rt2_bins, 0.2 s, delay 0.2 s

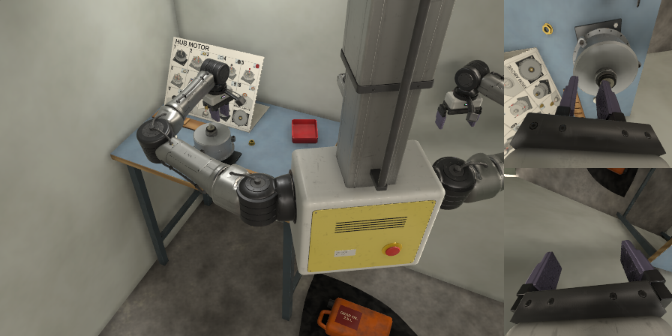R 401 -434 1022, 0 0 -100, 0 100 0, 94. L 581 329 992, 0 0 -100, -64 77 0, 31. Base. Camera -668 272 1922, 72 -3 -69, -8 -100 -4

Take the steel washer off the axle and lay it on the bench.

0 128 128 128 128 128 128 0 125 134 117 128 128 109 171 128 128 128
